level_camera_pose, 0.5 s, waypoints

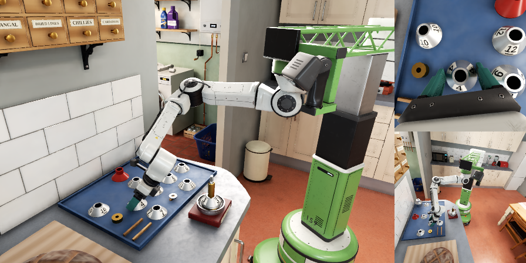R -228 663 864, -53 84 14, 26 0 97, 73. Base. Camera 689, 0 40 92, 100 -1 0
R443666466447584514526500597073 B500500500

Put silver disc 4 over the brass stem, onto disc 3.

R448652465448584514526500597067
